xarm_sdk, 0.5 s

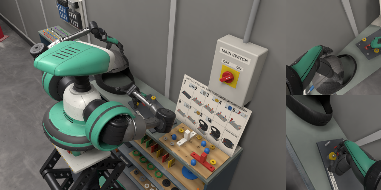R 467 154 33, 0 -1 -100, 87 50 0, 13, tips 17 27 107, 17 66 107, 6 44 65, -10 42 58, -22 41 52. L 464 379 311, -1 1 -100, -99 16 1, 96, tips 15 12 123, 21 -106 124, 4 -106 125, -13 -107 122, -28 -104 102. Base. Camera -300 -809 1095, 50 60 -62, 76 -65 0
right.set_servo_cartesian([466.7, 154.4, 33.0, -179.8, 0.6, 120.1])
right.set_gripper_position(117)
right.move_thumb(17.4, 26.7, 107.0)
right.move_index(17.4, 65.9, 107.5)
right.move_middle(6.4, 44.0, 64.5)
right.move_ring(-9.7, 41.8, 57.6)
right.move_little(-21.5, 41.0, 52.2)
left.set_servo_cartesian([463.8, 378.9, 310.8, 179.5, 0.3, -99.3])
left.set_gripper_position(850)
left.move_thumb(15.1, 12.0, 123.1)
left.move_index(21.1, -105.7, 124.2)
left.move_middle(4.0, -106.2, 125.3)
left.move_ring(-12.5, -106.9, 121.6)
left.move_little(-28.1, -104.4, 102.2)
base.move(0.0, 0.0, 0.0)

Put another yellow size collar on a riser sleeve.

right.set_servo_cartesian([467.5, 154.1, 31.8, -179.7, 0.7, 120.0])
right.set_gripper_position(198)
right.move_thumb(16.3, 20.4, 106.4)
right.move_index(16.4, 72.5, 107.4)
right.move_middle(6.4, 43.5, 69.5)
right.move_ring(-9.7, 41.8, 60.6)
right.move_little(-21.5, 40.0, 55.2)
left.set_servo_cartesian([464.2, 378.8, 310.9, 179.5, 0.3, -99.3])
base.move(-0.1, 0.0, 0.0)
